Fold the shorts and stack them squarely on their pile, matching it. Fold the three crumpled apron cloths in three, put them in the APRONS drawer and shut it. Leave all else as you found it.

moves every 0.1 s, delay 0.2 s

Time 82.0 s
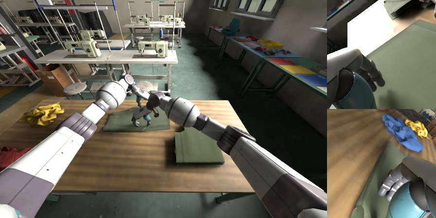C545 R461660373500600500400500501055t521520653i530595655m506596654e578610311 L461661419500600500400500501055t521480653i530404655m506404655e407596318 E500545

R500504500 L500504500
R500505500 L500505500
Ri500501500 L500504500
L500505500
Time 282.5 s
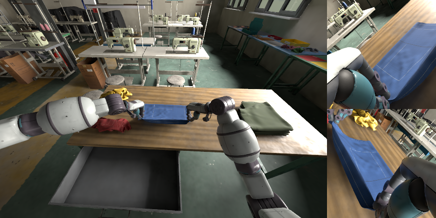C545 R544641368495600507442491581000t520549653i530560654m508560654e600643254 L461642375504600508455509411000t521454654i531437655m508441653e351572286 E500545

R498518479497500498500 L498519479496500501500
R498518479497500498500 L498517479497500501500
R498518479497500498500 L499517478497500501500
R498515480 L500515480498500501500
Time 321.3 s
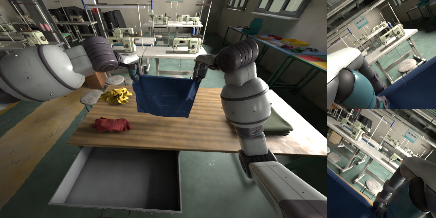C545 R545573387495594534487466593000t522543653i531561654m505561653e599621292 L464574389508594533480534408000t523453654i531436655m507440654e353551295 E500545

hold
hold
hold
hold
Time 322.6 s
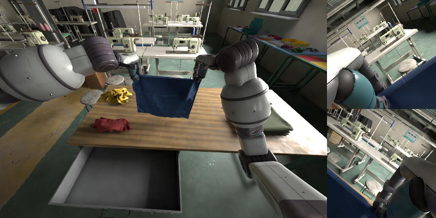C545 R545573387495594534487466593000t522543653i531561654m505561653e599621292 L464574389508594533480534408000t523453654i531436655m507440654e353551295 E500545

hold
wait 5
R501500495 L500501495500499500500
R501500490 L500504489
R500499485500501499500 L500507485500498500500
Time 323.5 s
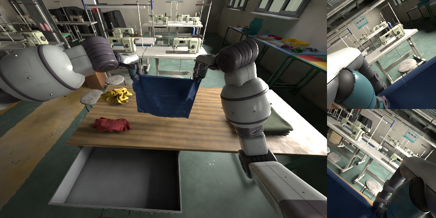C545 R545573387495594534487466593000t522543653i531561654m505561653e599621292 L464574389508594533480534408000t523453654i531436655m507440654e353551294 E500545

R500499484 L499509484500497501500
R500501487500501499500 L500513487
R500505492500501500500 L500517492500498501500
R500513497 L500521497
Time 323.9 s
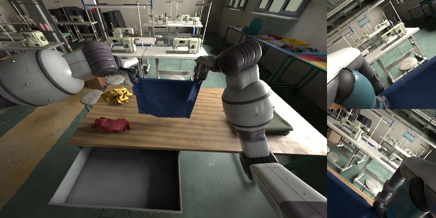C545 R545573382496594534488466593000t522543653i531561654m505561653e600622291 L464577384507594533483534408000t523453654i531436655m507440654e352553293 E500545

R500519501 L500521501
R500518507499500499500 L500516508
R500512513498500499500 L500510514499500500500e504501505
R501508520 L500508521498500500500e506498508
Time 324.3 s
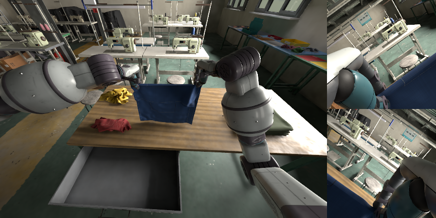C545 R545578379496594534489466593000t522543653i531561654m505561653e600625286 L464585382506594533484534407000t523453654i531436655m507440654e352557292 E500545

R501508526498500500500 L500508525
R501507527 L500507527498500501500
R501508526499500500500 L501507525
R501509522t504537484 L501508523499500500500
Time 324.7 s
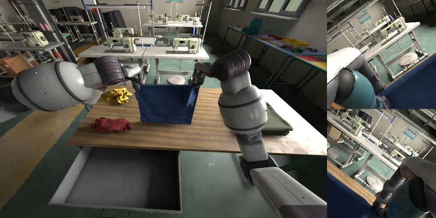C545 R545582387497595532489468594000t522543653i531561654m505561653e599625288 L464589390505595532484532407000t523453654i531436655m507440654e354557295 E500545

R501511520499500500500 L500510520
R500512518 L500512518
R500513518i497475488m502490495 L499513518500500500500e506503506
R500514518500500500500 L500515518499500500500e506502507
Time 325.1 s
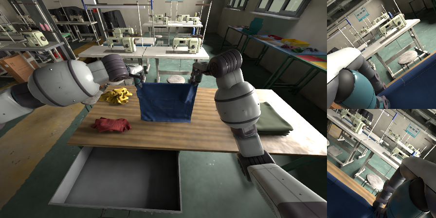C545 R546586396497596530489470595000t522543653i531561654m505561653e597623291 L465593399505595529484530406000t523453654i531436655m507440654e358559299 E500545

R501515518t504538484 L500515518
R501516517499500500500 L500516517499500500500
R501517516 L500516517
R501517516 L500517516
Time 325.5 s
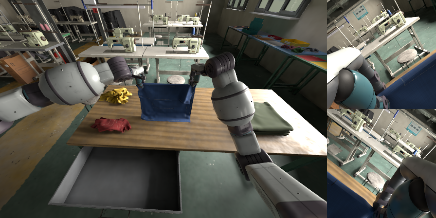C545 R546592403497596529489471595000t522543653i531560654m507560653e595623291 L465598406505596528484529405000t523453654i531436655m507440654e361560302 E500545

R501518516500500500500m500489494 L500518516499500500500
R501518516499500500500 L500518516
R500518515t504539483 L500518516
R500519514 L499519515500501501500
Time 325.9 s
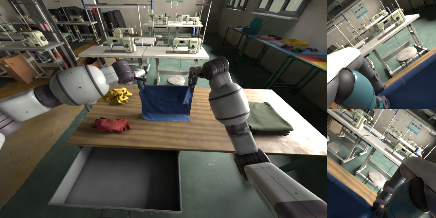C545 R546599410498596527489473596000t522543653i531560654m506561653e594624292 L465606412504596527484527405000t523453654i531436655m507440654e365564305 E500545

R500519513500500500500 L499518514499501501500e507504505
R501518513 L500518513499500500500e507504505
R501518513500500500500 L501518512e507506504
R501520512 L500520512e507509503
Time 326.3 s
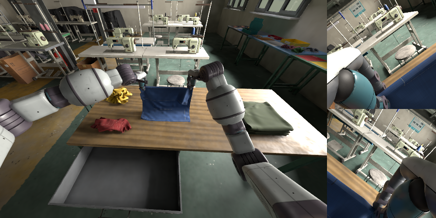C545 R546607416498597526489474596000t522543653i531561654m504560653e592625292 L465613418504597526483526405000t523453654i531436655m507440654e368566307 E500545

R500519511 L499519512e507508503
R500519510 L500518510e506508502
R501517509 L500517508e505507502
R501513506 L499513506
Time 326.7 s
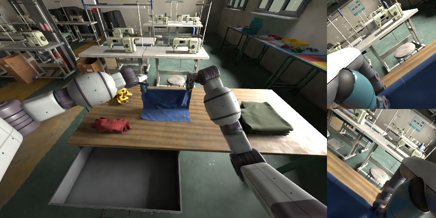C545 R546615421498597525489475596000t522543653i531561654m504560653e591626291 L465621423504597525484525405000t523453654i531436655m507440654e371569309 E500545

R501510503 L499510504
R500508498 L500508499501500500500
R500509493501500500500 L500509493502500500500
R500511488502500501500 L499511488
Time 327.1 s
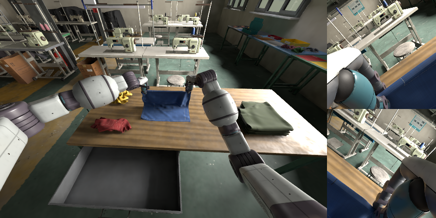C545 R547620423498597526489474596000t522543653i531561654m504560653e590627291 L465627426504597525484525405000t523453654i531436655m507440654e373572309 E500545

R500513485503500501500 L499513485502500499500
R500517482503500500500 L499516482503500499500
R500518480503500500500 L499519480504500499500
R500519479503500500500 L500520480504500500500
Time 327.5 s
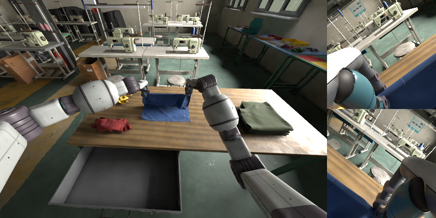C545 R546625419497596528489472595000t522543653i531561654m504560653e591631285 L465631422504596527484528405000t523453654i531436655m507440654e371575307 E500545

R500520480504499500500 L499520480504500500500
R501520480504499500500 L499520480504500499500e492512485
R501520480504500501500 L499520480504500499500
R500520480504500501500 L500519480504500499500
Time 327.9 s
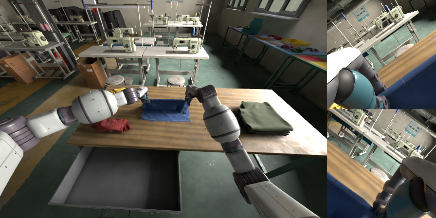C545 R546632411497594533489467594000t522543653i531561654m504560653e593637274 L465639414505594533484533407000t523453654i531436655m507440654e368582300 E500545

R500521480504500501500 L499521480503500499500
R500519480504500500500 L499520480504500499500
R500518479504500500500 L499519480505500500500
R500517480504500500500 L500517480505501499500
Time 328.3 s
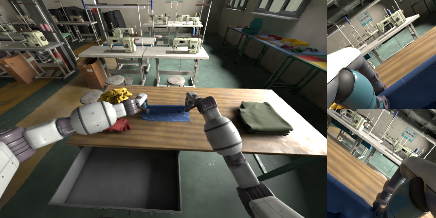C545 R546641403496592538489462592000t522543653i531560654m504560653e594643261 L465647406506593537485538409000t523453654i531436655m507440654e365588294 E500545

R500515482505500501500 L500514483505500499500
R500512486504500501500 L499511487504500499500
R500509490503500500500 L499509490503500500500e497506492
R500504495 L499505495502500500500
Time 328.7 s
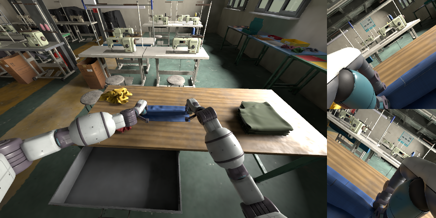C545 R546647396495590544490456589000t522543653i531560654m504560653e594647249 L464654398507590544485544412000t523453653i531436655m507440654e363595287 E500545

hold
hold
hold
L500500500
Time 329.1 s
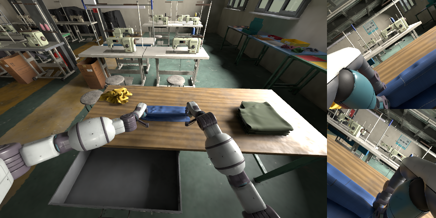C545 R546649393495588546490453588000t522543653i531560654m504560653e594649244 L464656395508588546485547413000t523453653i531436655m507440654e362596284 E500545

hold
R501502499501500500500 L500501499501500500500
R501504497503500501500 L500503498502500499500
R500508493504500501500 L500506497504500499500
R500510491505500501500 L499508496505501499500
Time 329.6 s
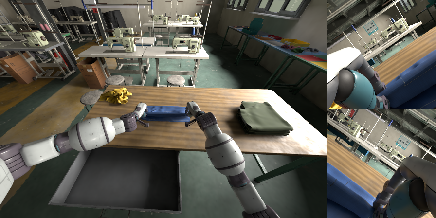C545 R546650392495588548490452587000t522543653i531560654m504560653e594649242 L464656395508588547485548413000t523453653i531436655m507440654e362597284 E500545

R500511490506500501500 L499508495506501499500
R500512490507500501500 L499507495507500499500
R500513491507500501500 L500507496507500499500
R500513493507500501500 L500507496507500499500
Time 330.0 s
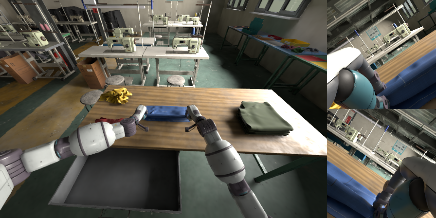C545 R546653389494584554491446584000t522543653i531560654m504560653e592651236 L464659394509584553485554417000t523453653i531436655m507440654e362600281 E500545

R500511494505500501500 L499505497506500499500
R500508496504500500500 L499503497504500499500
hold
R500502499
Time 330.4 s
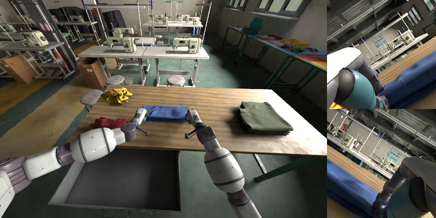C545 R546658387493579560492439579000t522543653i531560654m504560653e589653228 L464661393510580560486561422000t523453653i531436655m507440654e363605276 E500545

hold
L500501500
Lt503462482
R501499500t503531487i498484492m502497497 L500500500t502470487i498521491m499505496
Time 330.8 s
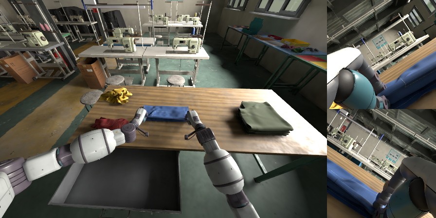C545 R546659386493579561491438578000t522543653i531560654m504560653e588654226 L464661392510579560486561422000t523453653i531436655m507440654e363606275 E500545

R501498500t501506497i499507500m500515501 L500499500t500496496i499497498m498486500
R501497500t499482500i499527501m500526502 L500497500t498522500i500474500m499468501
R500497500t499474501i499530501m501528502 L500497499t499529501i500470499m500471502
R499497500t499474501i499522499m501519500 L500497499t499529501i500473499m501482500
R499498499t500487500i500513499m501512500 L500499499i500489499m500490499
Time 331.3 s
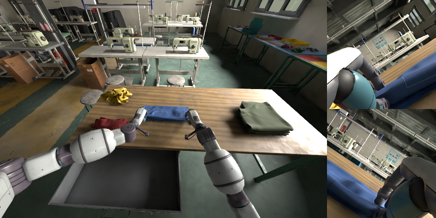C545 R546658386493579561491438578020t522537653i530577655m505579654e588653226 L464660392510579560486561422020t522461653i530422655m506419655e363606275 E500545

R500500499t500491500 L500501499500500500500t500515500
R500500500t500492500 L500501499t499514500
R500499500t500492500 L500500499t499513500
R500499500 L500500499t499513501
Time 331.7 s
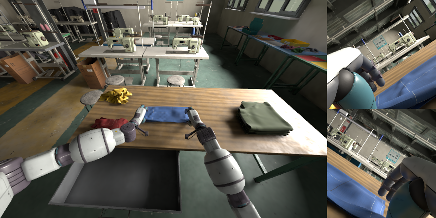C545 R546656386493579562491438578052t521523653i530595654m506595655e588653227 L464659392511579561487562422051t522475652i530404654m506405654e362605275 E500545

R500497496498500500500 L499499496499499500500e497495501
R501495491497501500500 L499498491497499500500
R501491487494502500500t500497501 L498494487494498501500t500509501
R501489485491503499500t500502501 L498490485491497501500t500506501
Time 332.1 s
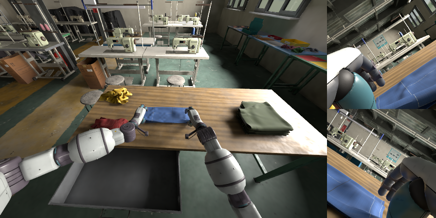C545 R546655385493580560491439579058t521517653i530596655m506595655e589653226 L464658391510579560487561422057t521482653i530404654m506404654e362605275 E500545

R501484491488504499500t500504500 L498486489488496501500
R500486497485504499500t500504500 L498486496486496501500t500494500
R499486504484504499500 L499485502484496502500t500491499
R500487506484504499500 L499485505483496502500e503478524
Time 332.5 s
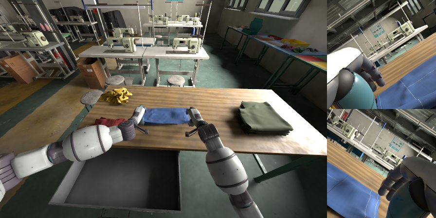C544 R547651380496587549495451587057t521518653i530596655m506595655e590653228 L463654386507587550490550414064t521489654i530404654m506404654e359600277 E500545

R499486508484504500500 L500485505484496501500t500496500e505478525
R500486510484504499500 L500485505484496501500
R499488511486504499500 L500487505486497501500
R500491510490503499500 L500489505490498501500
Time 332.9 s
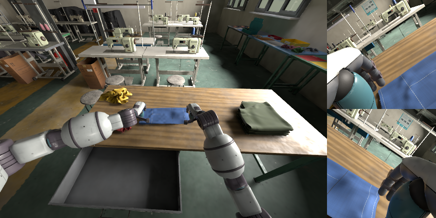C545 R546646381499596529500471596055t521520653i530596655m506595655e588651243 L462648386503595530495530405056t521480653i530404654m506404654e360592285 E500545

R500496506494501500500 L500495502495499501500
hold
L500499500
L500499500
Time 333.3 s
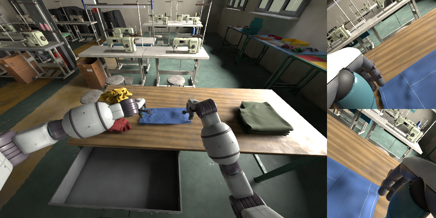C545 R546643384500599517503483599055t521520653i530596655m506595655e585648256 L462645387501598518497518402056t521480653i530404654m506404654e362587291 E500545

hold
R498505504498500500500 L501505502497499500500
R495511509495499500500 L503511505494498500500
R493515513493498500500 L504515507492498500500
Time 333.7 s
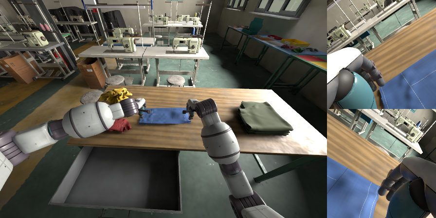C545 R547643384500599517503483599055t521520653i530596655m506595655e585648256 L462645388501598518497518402056t521480653i530404654m506404654e362587291 E500545

R494516514492498500500 L504516507491498500500
R494516513492498499500 L504515507491498500500
R493515512492498500500 L504514507492498500500e513500513
R494510509495499500500 L503511504494498500500
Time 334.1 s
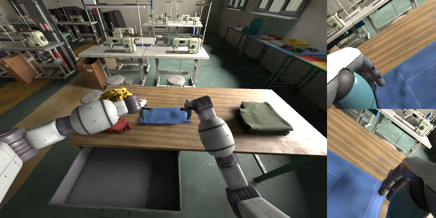C545 R544649389500600507501493600055t521520653i530596655m506595655e583646262 L464651389500600506500506400056t521480653i530404654m506404654e366589295 E500545

R498504505 L501505502
R500501500500500500500
hold
hold
